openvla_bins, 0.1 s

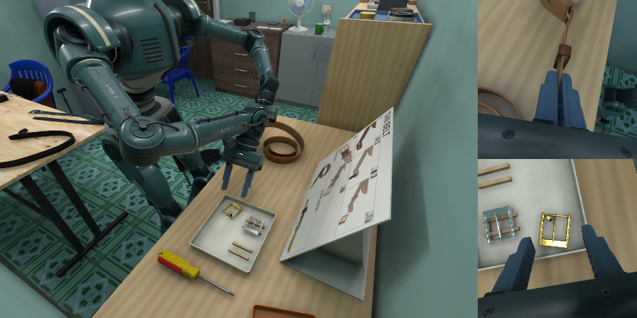R -13 87 685, -26 96 13, -89 -29 35, 53. L 57 -75 843, -25 96 -14, -94 -21 26, 3. Base. Camera 568, -1 -78 -63

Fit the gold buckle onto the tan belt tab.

129 133 128 127 140 137 122 128 128 128 128 128 128 0 128 128 128
